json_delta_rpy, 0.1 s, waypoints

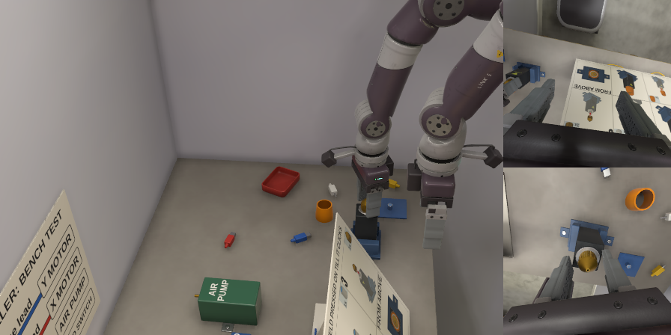R 439 -130 129, 0 0 -100, 36 -93 0, 46. L 336 99 298, 0 0 -100, 0 100 0, 94. Base. Camera 459 957 1088, 16 -77 -62, -99 -15 -7

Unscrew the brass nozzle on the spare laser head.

{"right": {"position": {"x": 0.0, "y": 0.0, "z": 0.4}, "grip": 0.00}, "left": {"position": {"x": 0.0, "y": 0.3, "z": 0.0}}}
